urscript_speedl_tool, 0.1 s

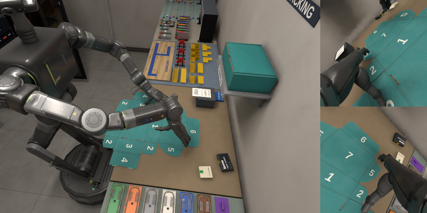R 66 792 552, -47 88 5, 88 47 -10, 96, tips 15 -36 107, 21 130 107, 4 130 108, -13 131 104, -31 124 85. L 2 874 821, 13 99 -6, -90 14 40, 96, tips 15 36 106, 21 -130 107, 4 -131 108, -13 -131 105, -31 -125 83. Base. Camera 1733, 2 72 69, 100 -2 0

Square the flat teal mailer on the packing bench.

speedl(in_tool([-0.003, -0.004, 0.000, 0.00, 0.00, 0.00]), a=5) # right
rq_move(0) # right
set_thumb([0.000, 0.000, 0.000]) # right
set_index([0.000, 0.000, 0.000]) # right
set_middle([0.000, 0.000, 0.000]) # right
set_ring([0.000, 0.000, 0.000]) # right
set_little([0.000, 0.000, 0.000]) # right
speedl(in_tool([0.000, 0.000, 0.000, 0.00, 0.00, 0.00]), a=5) # left
rq_move(0) # left
set_thumb([0.000, 0.000, 0.000]) # left
set_index([0.000, 0.000, 0.000]) # left
set_middle([0.000, 0.000, 0.000]) # left
set_ring([0.000, 0.000, 0.000]) # left
set_little([0.000, 0.000, 0.000]) # left
set_base([0.000, 0.000, 0.00])
